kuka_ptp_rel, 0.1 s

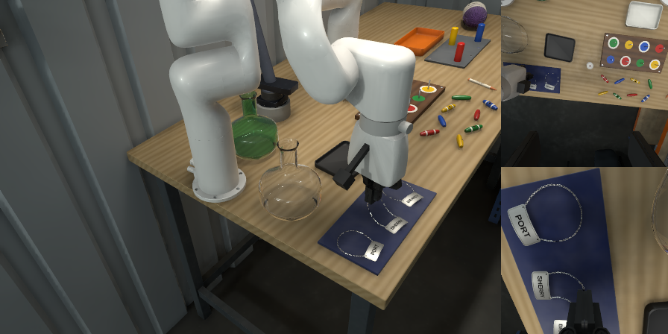R joints -37 -8 53 155 12 30 112, 392 -247 59, 0 0 -100, -96 29 0, 0. L joints 34 1 12 87 0 92 -134, 391 -11 401, 0 0 -100, 0 100 0, 89. Camera 567 -834 584, -50 62 -61, 82 57 -9

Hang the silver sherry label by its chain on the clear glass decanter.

R: PTP_REL {A1 -0.53, A2 0.15, A3 -0.51, A4 -1.90, A5 -0.83, A6 1.79, A7 -0.14}
R: GRIP(0.0)
